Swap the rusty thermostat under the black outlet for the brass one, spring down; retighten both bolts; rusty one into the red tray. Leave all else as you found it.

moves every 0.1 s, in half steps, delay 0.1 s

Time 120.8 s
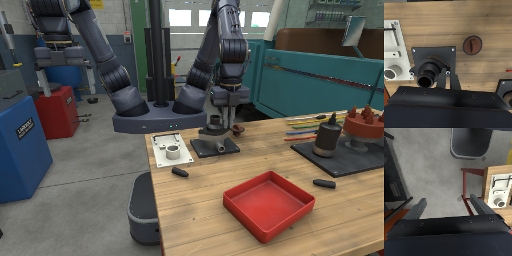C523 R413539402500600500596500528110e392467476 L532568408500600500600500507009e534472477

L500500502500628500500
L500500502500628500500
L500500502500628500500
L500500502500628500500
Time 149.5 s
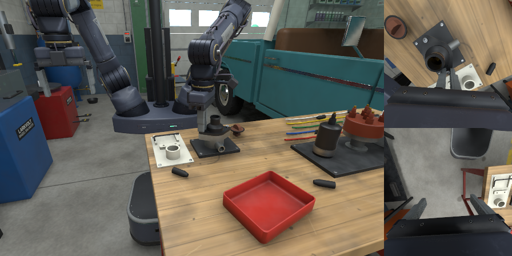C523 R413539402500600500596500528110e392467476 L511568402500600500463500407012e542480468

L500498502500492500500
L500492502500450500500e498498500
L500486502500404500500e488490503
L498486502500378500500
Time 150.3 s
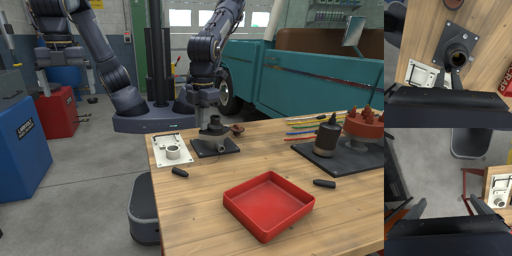C523 R413539402500600500596500528110e392467476 L510566402500600500566500425015e537477469

L498498502500372500500
L500498502500374500500
L500498502500372500500
L500498502500372500500
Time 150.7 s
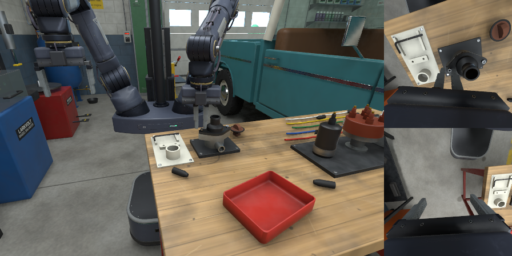C523 R413539402500600500596500528110e392467476 L510566402500600500600500506015e531475470

L500498502500374500500
L500500502500372500500
L502500502500372500500
L504502502498376500500
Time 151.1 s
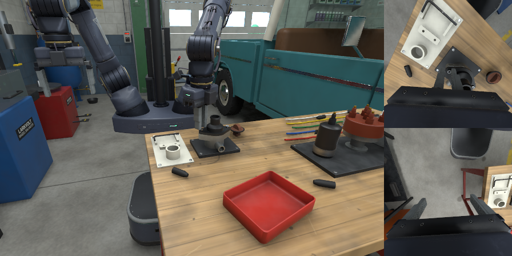C523 R413539402500600500596500528110e392467476 L510566402500600501557499582015e525473470

L506506502498376500500
L506510504500372500500
L504510504500372500500
L502506502500372500500
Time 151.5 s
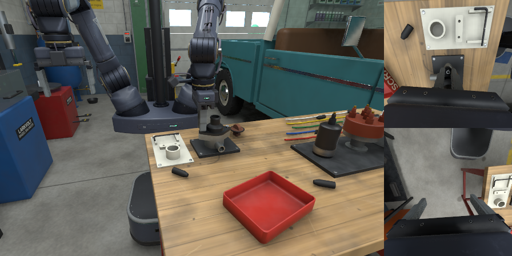C523 R413539402500600500596500528110e392467476 L511567402500600500472500596015e520472471

L500502502498384500485
L500500502500424500500
L500500504500468500500
hold
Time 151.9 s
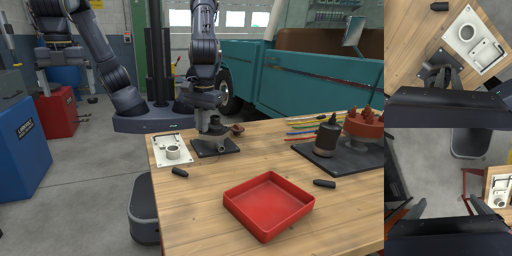C523 R413539402500600500596500528110e392467476 L511568402500600500418500558015e513471471

hold
L500498502
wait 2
L500498502500550500500
L500498502500600500500
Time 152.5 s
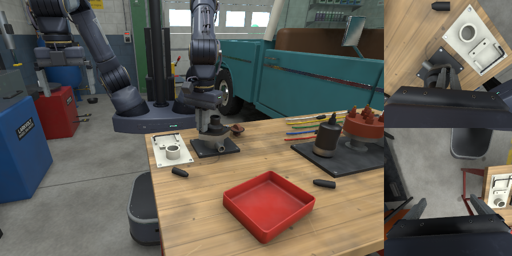C523 R413539402500600500596500528110e392467476 L511568402500600500418500558009e513471471

L500498502500624500500
L500498502500626500500
L500498502500626502500
L500498502500624502500
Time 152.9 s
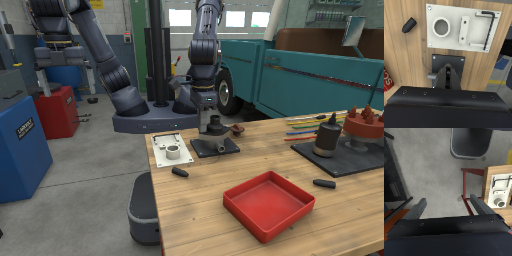C523 R413539402500600500596500528110e392467476 L511568402501600500483500599009e519472471

L500498502500626500500
L500498502500628500500
L500498502500626500500
L500498502500628500500
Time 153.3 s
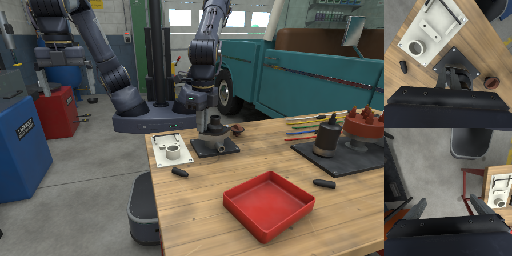C523 R413539402500600500596500528110e392467476 L511568402500600500566500575009e526473470

L500498502500628500500
L500498502500626500500
L500498502500628500500
L500498502500624500500e532516494
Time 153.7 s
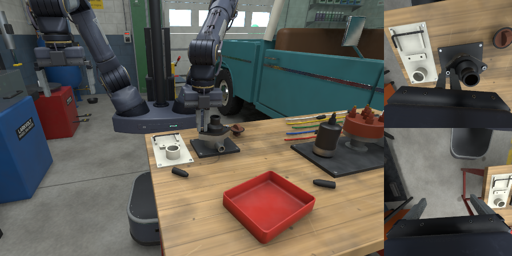C523 R413539402500600500596500528110e392467476 L511568402500600500600500495009e531475469

L500498502500626500500
L500498502500626500500
L500498502500628500500
L500498502500628500500
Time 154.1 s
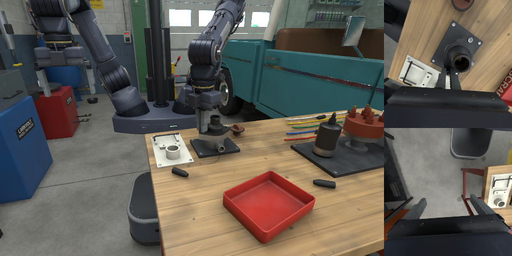C523 R413539402500600500596500528110e392467476 L511568402500600500559500419009e538478469

L500498502500626500500
L500498502500618500510
L500498502500578500506
L500498502500532500500
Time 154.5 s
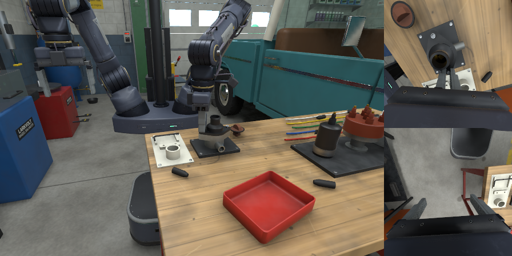C523 R413539402500600500596500528110e392467476 L511568402500600500476500403009e542480468

hold
hold
hold
L500498502500492500500
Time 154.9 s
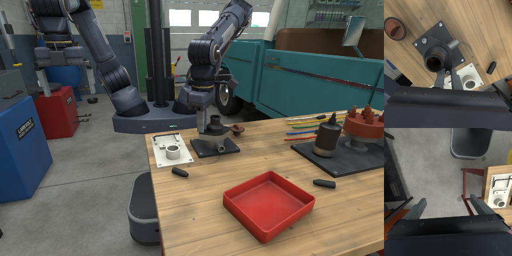C523 R413539402500600500596500528110e392467476 L511568402500600500462500408015e543481467

L500494502500450500500
L500488502500404500500
L498486502500378500500
L496488502500374500500
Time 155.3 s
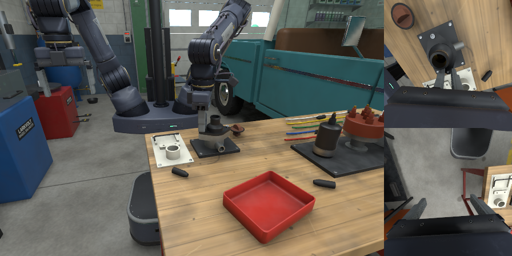C523 R413539402500600500596500528110e392467476 L511567402500600500494500400015e541479468

L496492500500370500500
L494496500500372500500
L496500500500374500500
L498500502498372500500
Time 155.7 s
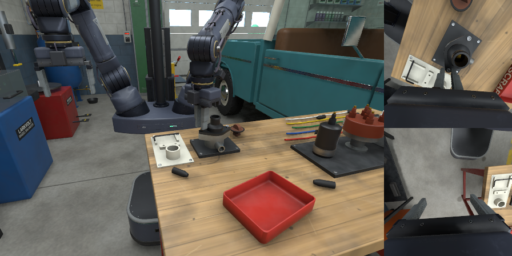C523 R413539402500600500596500528110e392467476 L510566402500600500574500433015e536476469

L500498502500372500500
L500498502500372500500
L500498500500374500500
L500498502500374500500
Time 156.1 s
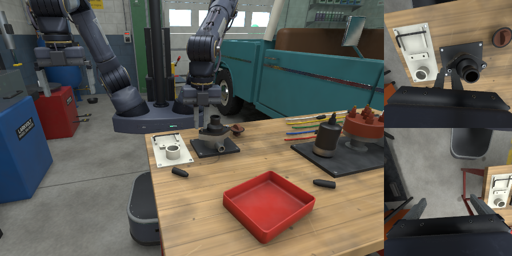C523 R413539402500600500596500528110e392467476 L510566402500600500599500517015e530474470

L500498502500376500500
L500500502500376500500
L504502502500374500500
L506506504500374500500
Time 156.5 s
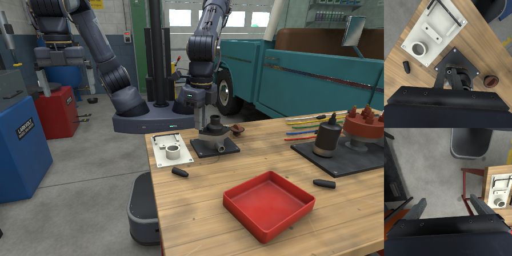C523 R413539402500600500596500528110e392467476 L510566402500600500548500587015e524473471

L506510504500376500500e478496499
L504510504500374500500
L504508502500372500500
L500502502500380500485
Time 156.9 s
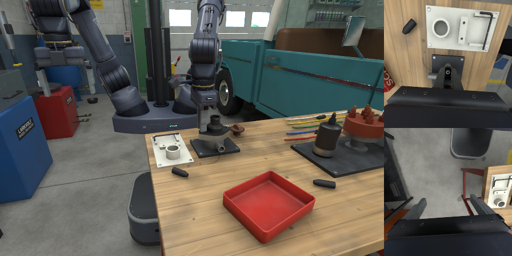C523 R413539402500600500596500528110e392467476 L511568402500600500463499593015e519472471

L500498502500422498500
L500498502500468498500
hold
hold
